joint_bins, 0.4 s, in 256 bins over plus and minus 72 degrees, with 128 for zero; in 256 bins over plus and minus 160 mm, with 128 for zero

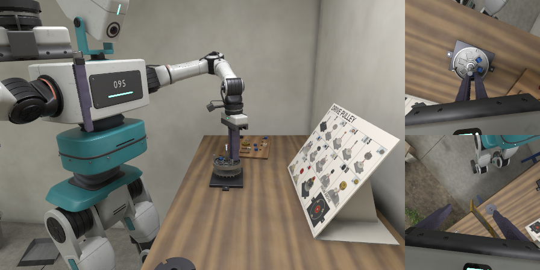R joints 143 70 -104 113 -58 115 -106, 320 -339 1160, 0 1 -100, 44 90 1, 128. L joints 108 55 -116 113 -85 76 -76, 417 260 905, 0 0 -100, -75 66 0, 12. Torso joints 362. Camera 765 -570 1273, -48 83 -30, 87 49 -5

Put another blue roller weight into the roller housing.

128 128 128 128 128 128 128 255 128 128 128 128 128 128 128 53 128
